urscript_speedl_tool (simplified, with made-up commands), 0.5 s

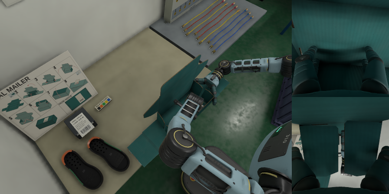R 296 853 480, -71 23 -67, 69 -1 -73, 112, tips 18 -94 113, 19 95 113, -19 94 113, -19 -95 112. L 205 907 347, -1 100 1, 69 0 73, 112, tips 19 66 131, 19 -64 131, -19 -65 132, -19 66 131. Base. Camera 1722, -1 88 48, 100 1 0

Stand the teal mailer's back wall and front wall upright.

right: speedl(in_tool([0.001, 0.003, -0.002, 0.03, 0.00, 0.00]), a=5)
right: rq_move(0)
right: set_thumb([0.000, 0.000, 0.000])
right: set_index([0.000, 0.000, 0.000])
right: set_middle([0.000, 0.002, 0.001])
right: set_ring([0.000, 0.000, 0.000])
left: speedl(in_tool([0.002, 0.000, 0.001, 0.00, 0.00, 0.00]), a=5)
left: rq_move(0)
left: set_thumb([0.000, 0.000, -0.002])
left: set_index([0.000, -0.004, -0.001])
left: set_middle([0.000, -0.002, -0.002])
left: set_ring([0.000, 0.000, 0.000])
set_base([0.000, 0.000, 0.000])
